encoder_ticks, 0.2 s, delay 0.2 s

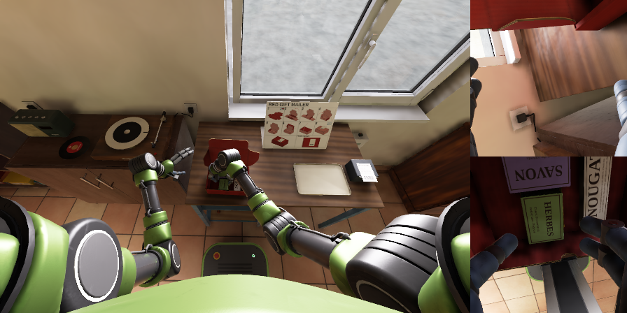R joints -32 14 80 27 -76 123, 482 67 95, -1 -13 -99, -6 -99 13, 60, tips 0 -39 145, 12 38 147, -12 38 146. L joints 21 -2 107 16 -97 -61, 536 248 193, 62 -58 -53, -39 36 -85, 126, tips 0 75 145, 12 -74 147, -12 -74 147. Torso joints 714. Base. Head 0 58. Camera 102 1 946, 53 0 -85, 0 -100 0
1686,2202,2964,2354,1188,3443,60,0,-39,145,12,38,147,-12,38,146,2285,2029,3263,2233,948,1357,126,0,75,145,12,-74,147,-12,-74,147,714,0,0,2048,2048,2707

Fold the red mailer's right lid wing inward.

1686,2201,2975,2353,1179,3447,61,0,-40,145,12,38,147,-12,38,147,2285,2029,3266,2233,945,1358,126,0,75,145,12,-74,147,-12,-74,147,717,0,0,2048,2048,2707
